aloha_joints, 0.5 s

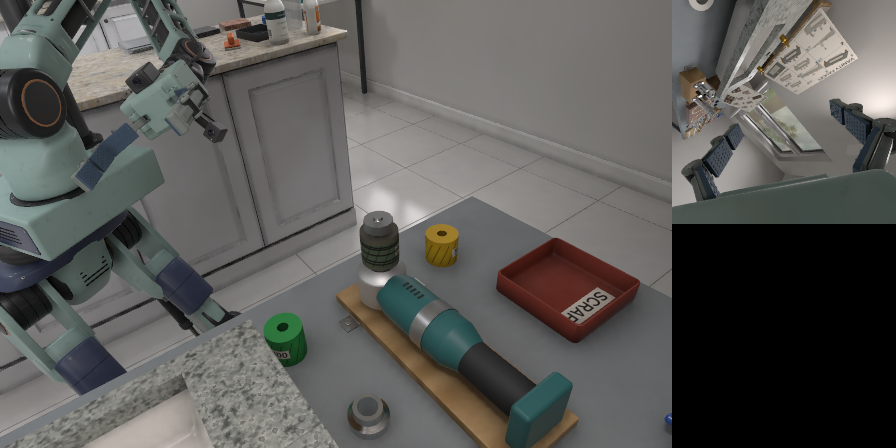R joints 74 -61 98 145 -47 37 -23, 376 -86 273, 43 -90 -7, 83 37 41, 138. Torso joints 324. Base. Camera 812 -381 476, -42 71 -57, 89 44 -11
[1.298, -1.058, 1.709, 2.529, -0.812, 0.654, -0.393, 1.00, 0.324, 0.000, 0.000, 0.000]

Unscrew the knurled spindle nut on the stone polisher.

[1.299, -1.058, 1.712, 2.525, -0.810, 0.656, -0.395, 1.00, 0.324, 0.018, 0.015, 0.000]
